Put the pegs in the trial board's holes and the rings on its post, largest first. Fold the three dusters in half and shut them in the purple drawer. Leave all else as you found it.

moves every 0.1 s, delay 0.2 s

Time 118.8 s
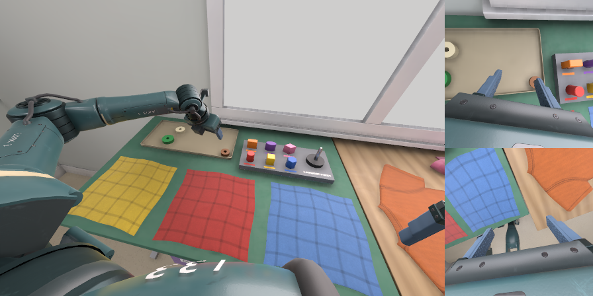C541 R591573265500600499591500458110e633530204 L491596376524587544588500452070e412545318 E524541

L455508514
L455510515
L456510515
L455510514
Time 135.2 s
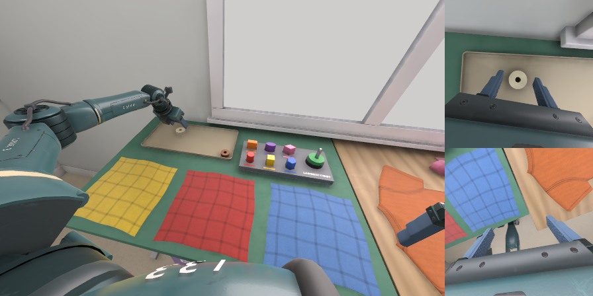C541 R591574265500600499591500458110e633530204 L453607409520586546592500461062e409548317 E524541

L500513501
L500516501
L501515500
L501511500
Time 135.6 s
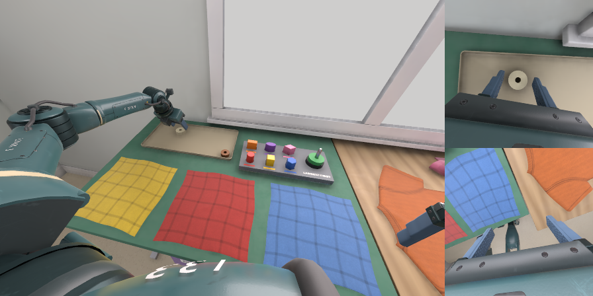C541 R591574265500600499591500458110e633530204 L454610409519587546592501461059e410549317 E524541

L500506500
L500503500
L500501500
hold
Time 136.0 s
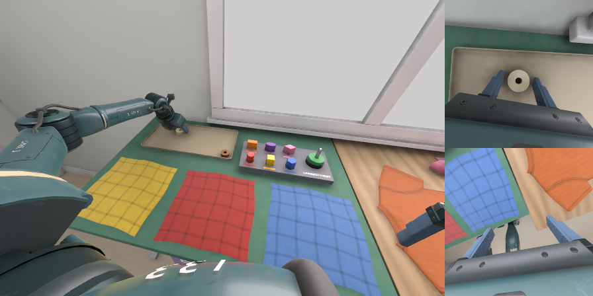C541 R591574265500600499591500458110e633530204 L454615409519587546592501461059e411551317 E524541

hold
L500500500500500500460
L500500500500500500460
L500500500500500500460
L500500500500500500460
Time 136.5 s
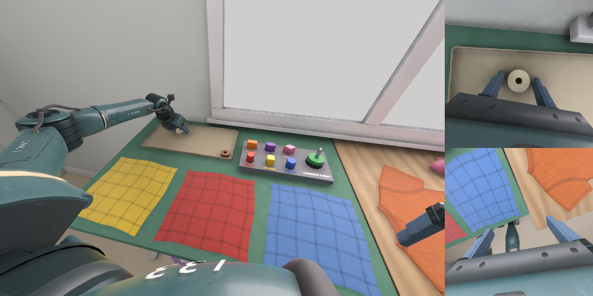C541 R591574265500600499591500458110e633530204 L454615409519587546592501461055e411551317 E524541

L500500500500500500460
L500500500500500500490
L500500500500500500490
L500500500500500500490
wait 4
L500498500
L500496500
L501489500
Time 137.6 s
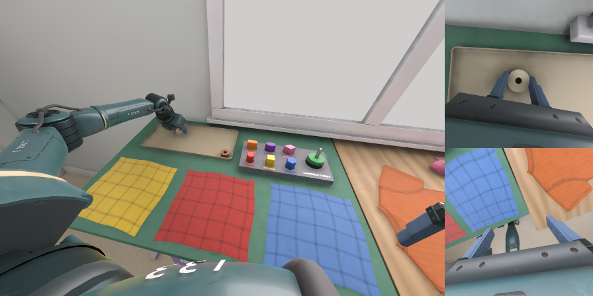C541 R591574265500600499591500458110e633530204 L454615409519587546592501461042e411551317 E524541

L502482499
L507475497500501499500
L513473494500502500500
L524476490500503500500
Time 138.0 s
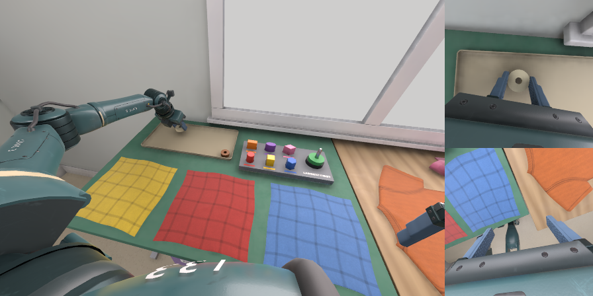C541 R591574265500600499591500458110e633530204 L454610409519587546592501461042e410550317 E524541

L532482486500503500500
L539487482499504500500
L542489481499505500500
L544491481500505500500
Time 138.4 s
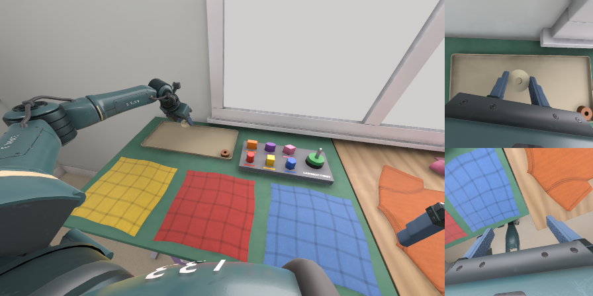C541 R591574265500600499591500458110e633530204 L465600404521586546590501457042e410547317 E524541

L544492481500505500500e512496507
L544492480500505500500e512494507
L543491481500504500500
L543491481500504500500
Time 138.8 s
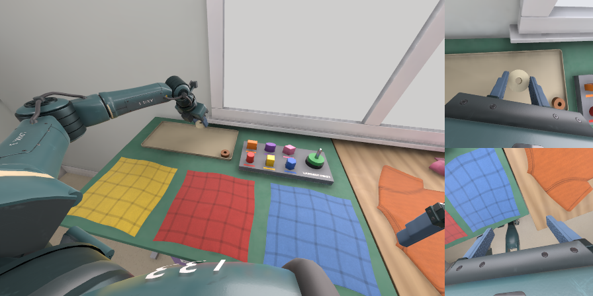C541 R591575265500600499591500458110e633530204 L483597396524587544587501451042e414546320 E524541

L543492481500505500500
L544494480500505499500
L544495480500505499500
L544496480500505500500
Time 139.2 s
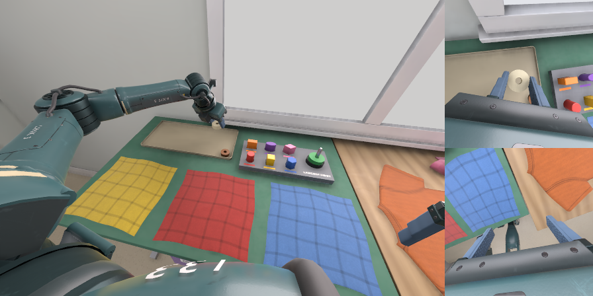C541 R591574265500600499591500458110e633530204 L501592388527587542584501445042e421543324 E524541

L544496481500505500500
L544497481500504500500
L544497480500504500500
L544497480500505500500e533495506
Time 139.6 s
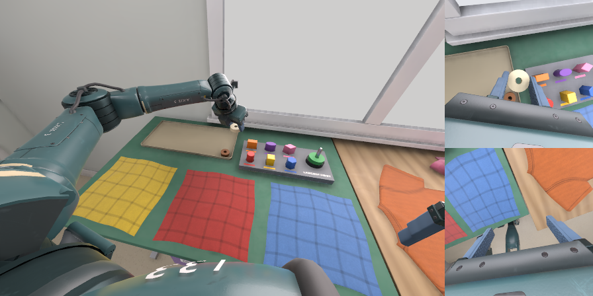C541 R591574265500600499591500458110e633530204 L519591379530587540580500439042e432543327 E524541

L544497480500505500500
L544497480500505500500
L544497480500505500500
L544496481500505499500
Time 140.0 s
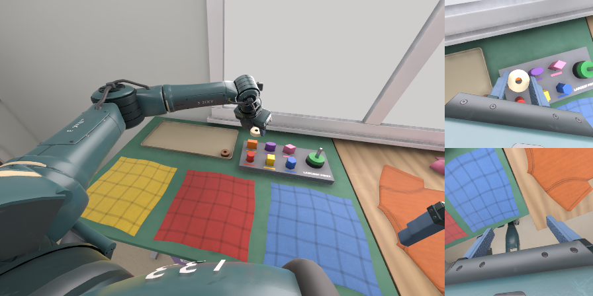C541 R591574265500600499591500458110e633530204 L538590371532587538576500434042e445542329 E524541

L544496481500504499500
L544497480500504500500
L544498480500505500500
L545498482501504500500
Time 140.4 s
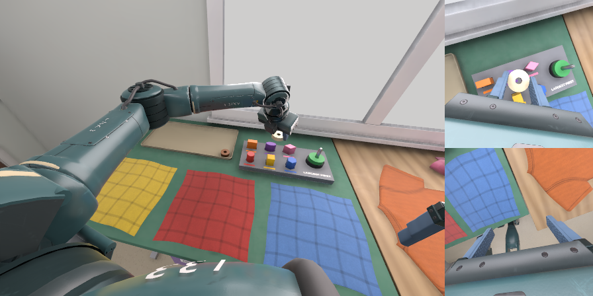C541 R591574265500600499591500458110e633530204 L556588362535587535571500430042e460542329 E524541

L545499484501503499500
L543501486500502500500
L540503489
L534503491
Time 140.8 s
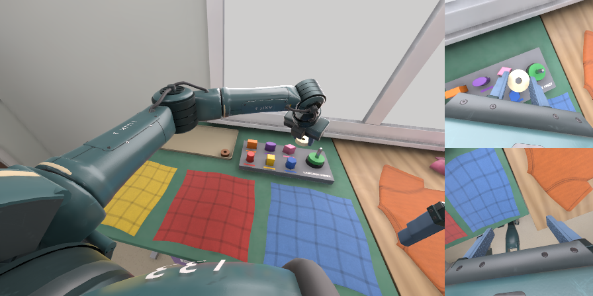C541 R591574265500600499591500458110e633530204 L574588355537586534567500426042e477542325 E524541

L525503494
L515502497
L507501499
L502500500
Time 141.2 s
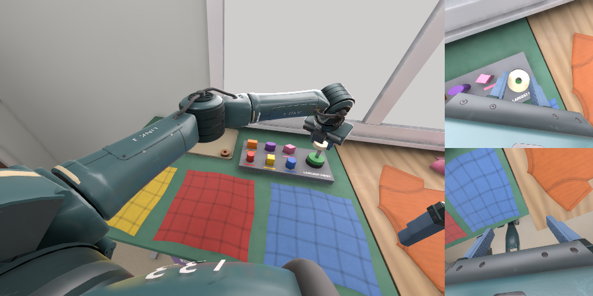C541 R591574265500600499591500458110e633530204 L587589351537587533567500426042e492542318 E524541

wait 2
L500501500
L500503500
L501505500
L501505500
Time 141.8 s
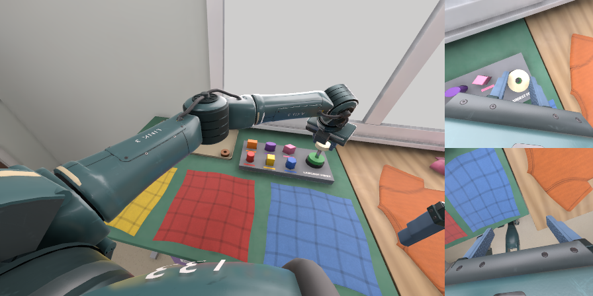C541 R591574265500600499591500458110e633530204 L588589351537587533567500426042e494542317 E524541

L500506500
L500506500
L500506500
L500505500
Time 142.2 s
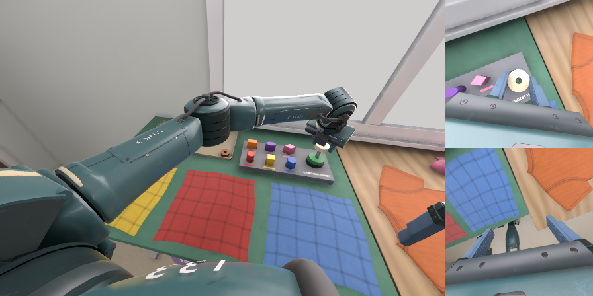C541 R591574265500600499591500458110e633530204 L589592351537587533567500426042e495543316 E524541

L500505500
L500505500
L500506500
L500506500
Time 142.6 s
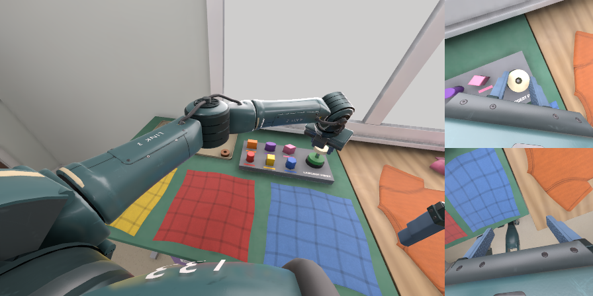C541 R591574265500600499591500458110e633530204 L589594351537587534567500426042e495545316 E524541

L500506500
L500506500
L500506500
L500505500
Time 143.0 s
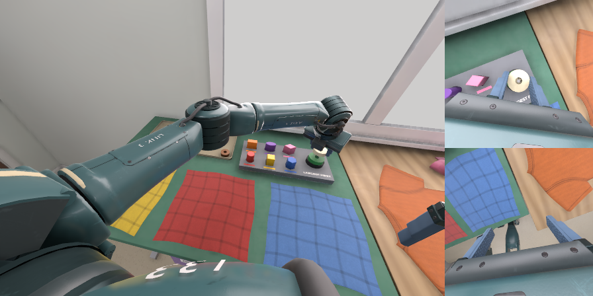C541 R591574265500600499591500458110e633530204 L589596351537587533567500426042e495546316 E524541

L500505500
L500506500
L500506500
L500506500
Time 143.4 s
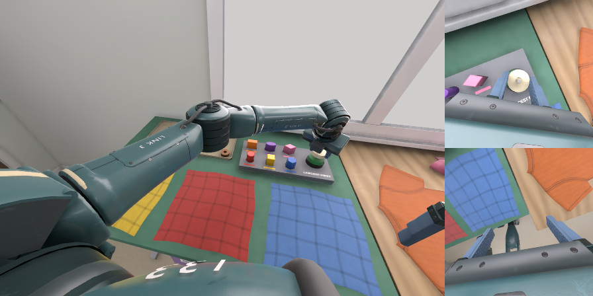C541 R591574265500600499591500458110e633530204 L589599351537587533567500426042e495547316 E524541

L500506500
L500506500
L500505500
L500505500
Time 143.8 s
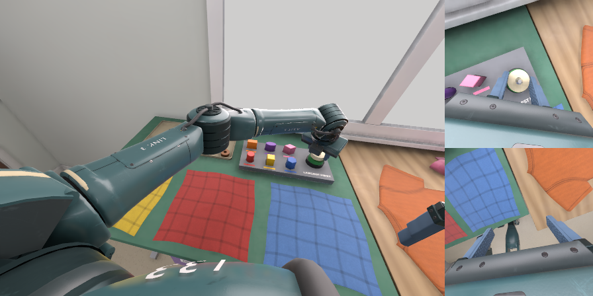C541 R591574265500600499591500458110e633530204 L589601351537587533567500426042e495548316 E524541

L500506500
hold
L500501500
hold
hold
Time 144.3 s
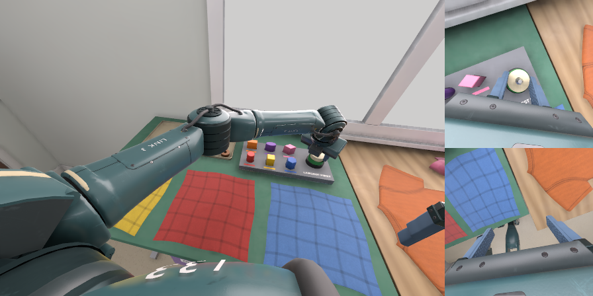C541 R591574265500600499591500458110e633530204 L589602352537587534567500426042e495549316 E524541

hold
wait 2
L500501500500500500512
hold
hold
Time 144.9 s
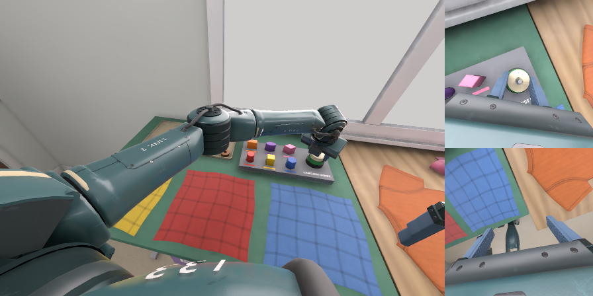C541 R591574265500600499591500458110e633530204 L589602351537587534567500426042e495549316 E524541

hold
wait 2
L497497498
L494493495
L487488493
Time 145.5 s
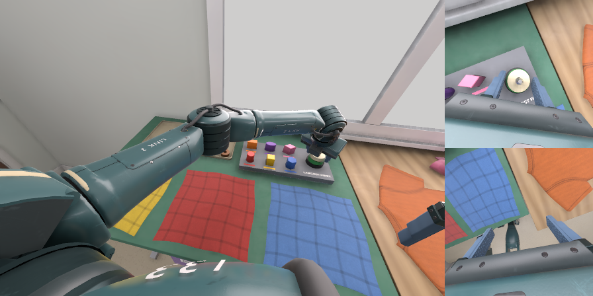C541 R591574265500600499591500458110e633530204 L589602351537587534567500426054e495549316 E524541

L480485491
L471485493
L465486497
L459489502
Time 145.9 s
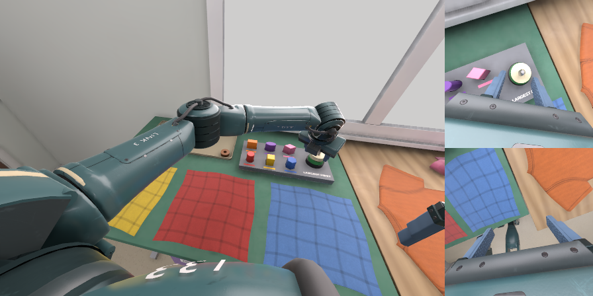C541 R591574265500600499591500458110e633530204 L584598349537587534567500426054e488546320 E524541

L457493506500499500500
L459496508500496500500
L463498509500493500500
L468499509499489500500
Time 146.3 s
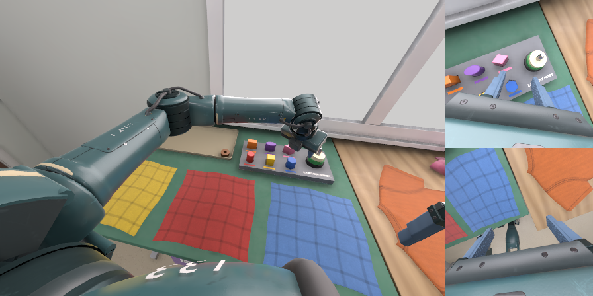C541 R591574265500600499591500458110e633530204 L568593349537586534567500426054e472544327 E524541

L472500509499485500500
L476501509500482501500
L477502509500481501500
L478501508500481500500
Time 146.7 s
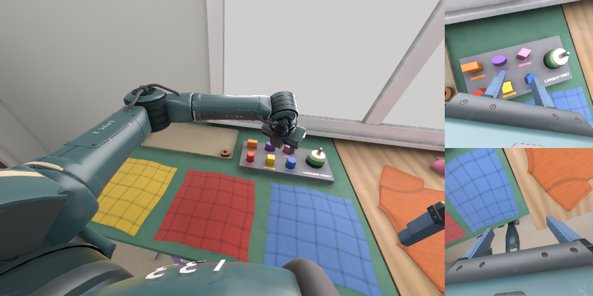C541 R591574265500600499591500458110e633530204 L554592353532586539578499437054e461544329 E524541

L478501508500481500500
L478501508500481500500
L478502507500480500500
L478502507500480500500
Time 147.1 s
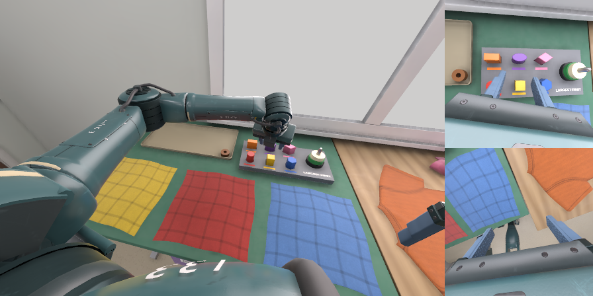C541 R591574265500600499591500458110e633530204 L545593356520586546592500460054e458544329 E524541

L478501507500481500500
L477501507500481500500
L478501507500481500500
L478501507500481501500e497498500
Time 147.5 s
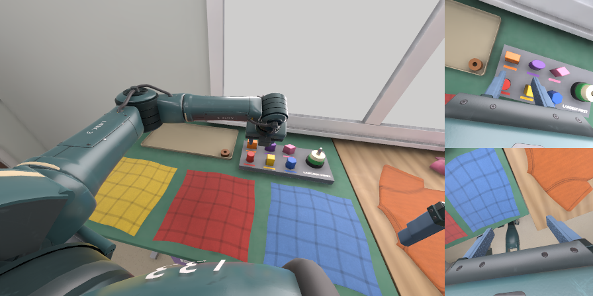C541 R591574265500600499591500458110e633530204 L535593359507587550599500487054e456544329 E524541

L478501507500481501500e497498500
L478502506500480500500e497500500
L478503506500481500500
L477504506500482500500
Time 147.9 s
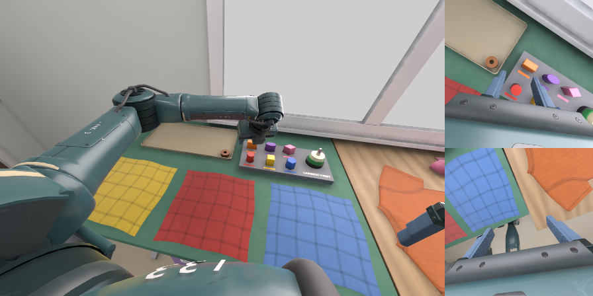C541 R591574265500600499591500458110e633530204 L526594362492586550599500515054e455544330 E524541

L476506507500484500500
L476512509500487500500
L476518510500491500500
L477522511500495500500
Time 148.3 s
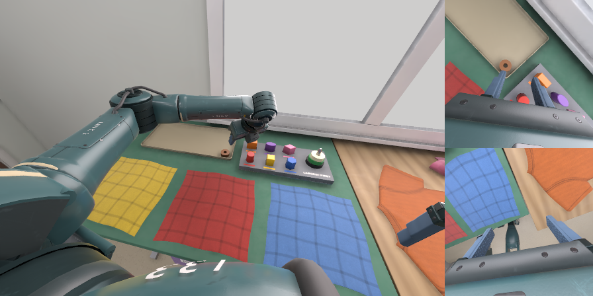C541 R591574265500600499591500458110e633530204 L516596365480587546592500540054e452546329 E524541

L480522510500498500500
L485517508
L491511504
L496504502
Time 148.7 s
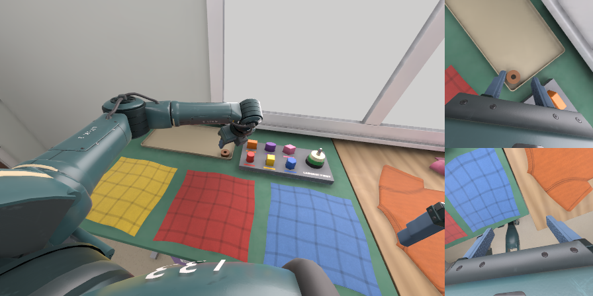C541 R591574265500600499591500458110e633530204 L507604370476587544588500548054e447549329 E524541

hold
L500500500
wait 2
L500501500
L500501500500500500497
L500503500
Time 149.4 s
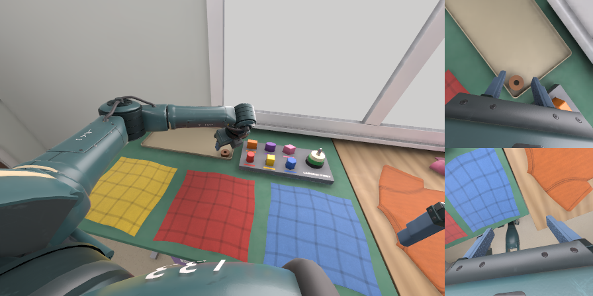C541 R591574265500600499591500458110e633530204 L505607371476587544588500548054e445550329 E524541

L501505499500500500492
L501507499
L501507499500500500497
L500507499
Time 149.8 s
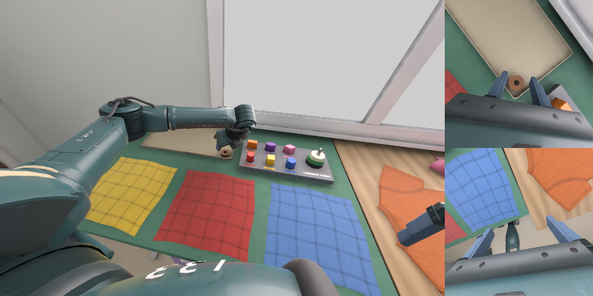C541 R591574265500600499591500458110e633530204 L505608371476587544588500548045e445551329 E524541

L501506499
hold
L500502500
hold
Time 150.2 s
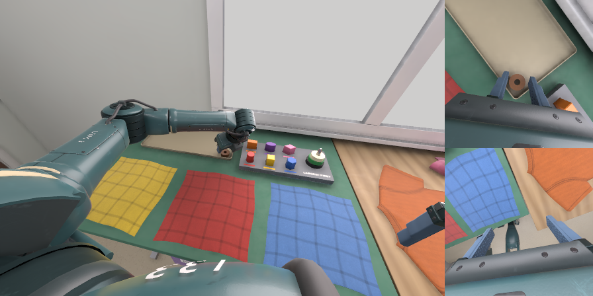C541 R591574265500600499591500458110e633530204 L505611370476587544588500548042e445552328 E524541

hold
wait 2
L500501500
L500502500
L500503500
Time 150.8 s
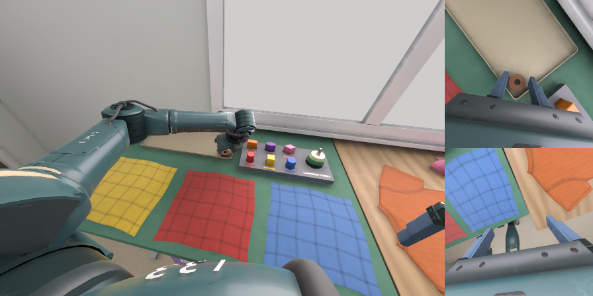C541 R591574265500600499591500458110e633530204 L505611370476587544588500548042e445553328 E524541

L501503500
L500504500
L500504500
L499504500
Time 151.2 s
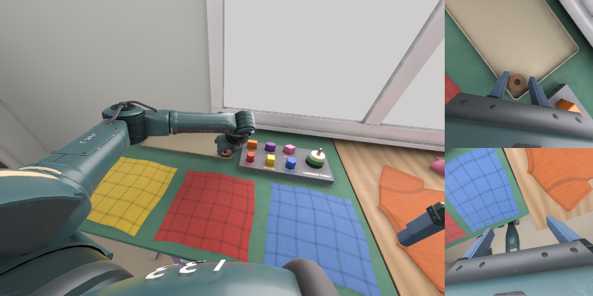C541 R591574265500600499591500458110e633530204 L505612370476587544588500548042e446553328 E524541

L500503500
L500503500
L500503500
L500504500
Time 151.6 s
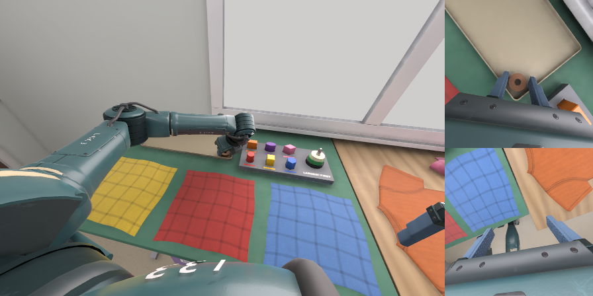C541 R591574265500600499591500458110e633530204 L505614370476587544588500548042e446554328 E524541

L500503500
hold
hold
L500501500500500500460
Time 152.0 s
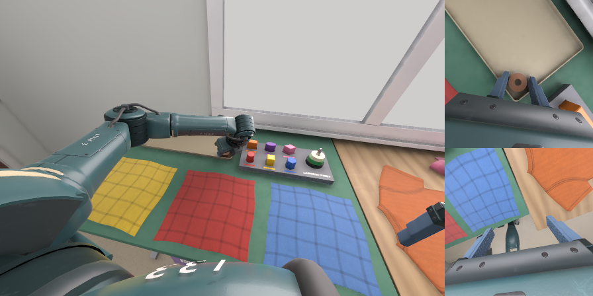C541 R591574265500600499591500458110e633530204 L505615370476587544588500548042e446554328 E524541

L500501500500500500460
L500501500499500500463
hold
hold
hold
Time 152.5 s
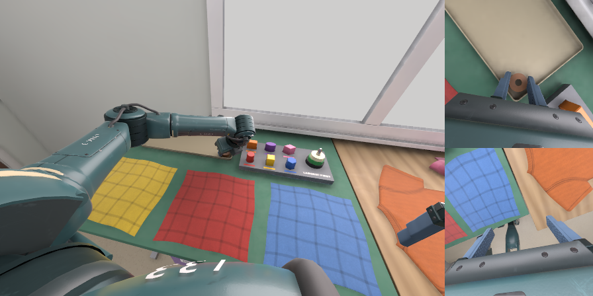C541 R591574265500600499591500458110e633530204 L505615370476587544588500548034e446554328 E524541

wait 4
L500498500
L500493500
L502483500500501500500
L504475499501502500500
L509472499500505500500
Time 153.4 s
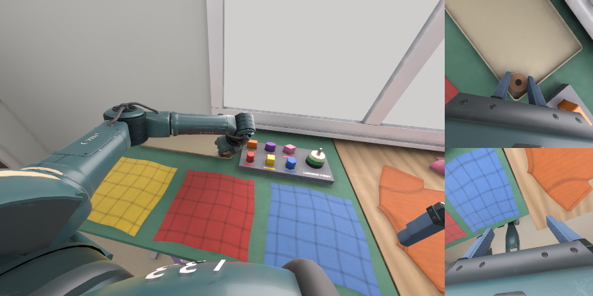C541 R591574265500600499591500458110e633530204 L505613370476587543588500548034e446554328 E524541

L515473498500509500500
L523478496500513500500
L529482495500516500500
L532486494500518500500e514488502
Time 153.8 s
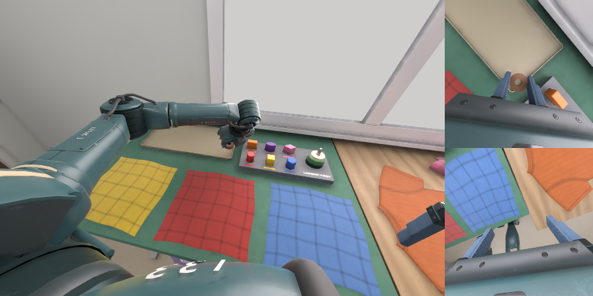C541 R591574265500600499591500458110e633530204 L510602369480587546592500540034e446549329 E524541

L533487495500519500500e512491501
L534488494500520500500e515492501
L534490494500520500500e513496500
L534490494500520500500e515494500
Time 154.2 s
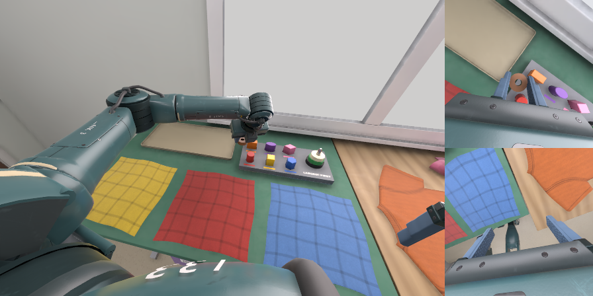C541 R591574265500600499591500458110e633530204 L523596367493587549599500515034e451545330 E524541

L534493493500519500500
L534493493500519500500
L534494493500519499500
L533495494500519499500
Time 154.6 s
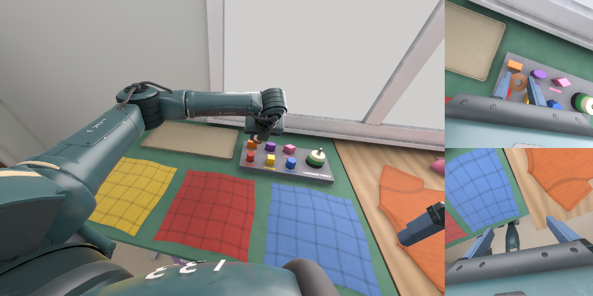C541 R591574265500600499591500458110e633530204 L537592364506587550599500486034e457543329 E524541

L533496493500519500500
L534496493500520500500
L534496492500520500500
L533496492500519500500
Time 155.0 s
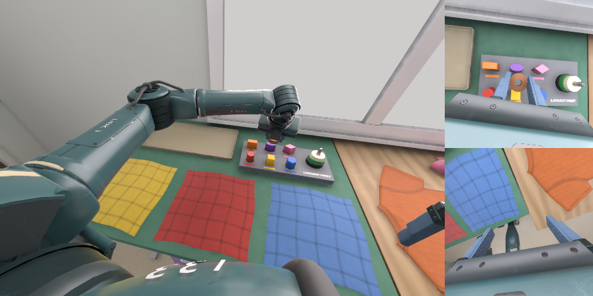C541 R591574265500600499591500458110e633530204 L551590361520587546591500460034e464542329 E524541

L533496492500518500500
L534497492500517500500
L536498491500515499500
L538500491500511499500
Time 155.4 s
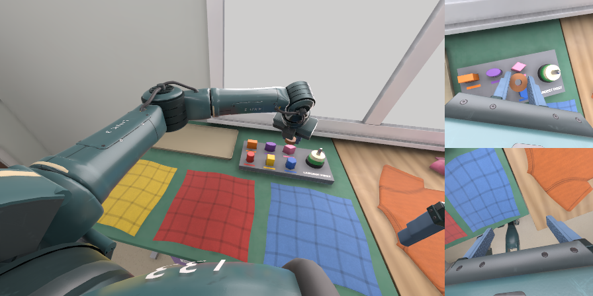C541 R591574265500600499591500458110e633530204 L565589358531587539577500437034e472542327 E524541

L539502491500507500500
L537503492500504500500
L531503493
L522502495
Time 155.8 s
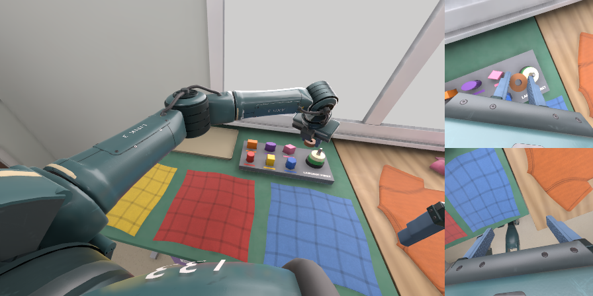C541 R591574265500600499591500458110e633530204 L581589354537587533567500426034e484543322 E524541

L513501497
hold
L501500500
hold
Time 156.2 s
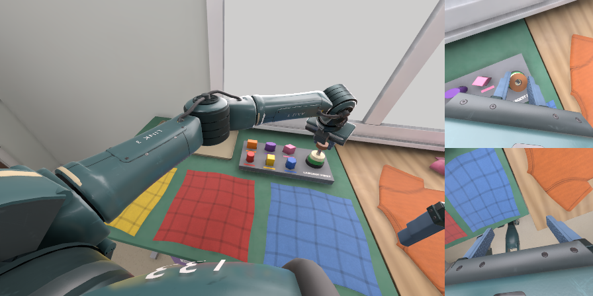C541 R591574265500600499591500458110e633530204 L589590352537587533567500426034e495543317 E524541

hold
L500501500
L500503500
L501505500
L501506500
L500506500
